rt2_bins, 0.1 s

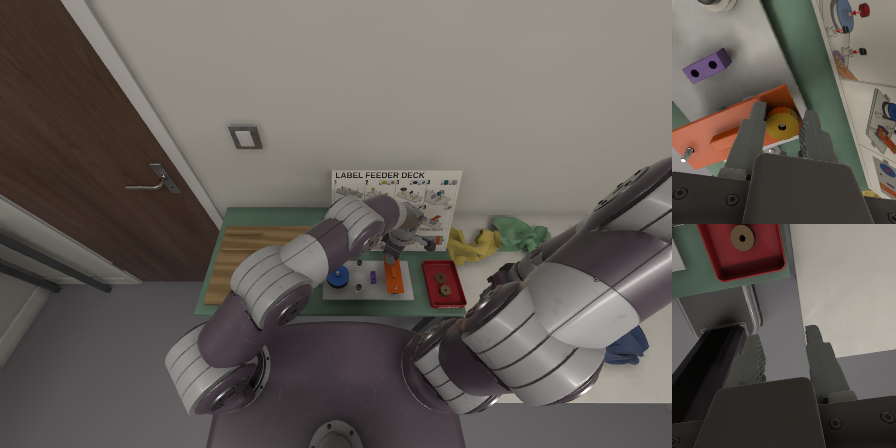R 225 -405 1044, 1 0 -100, 1 -100 0, 39. L 407 -190 927, 1 0 -100, 83 -56 1, 32. Base. Head 0 55. Camera 14 -3 1680, 57 0 -82, 0 -100 0

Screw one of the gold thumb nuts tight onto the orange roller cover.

0 128 128 128 128 128 128 150 128 128 128 128 128 172 167 128 128 128 128 128
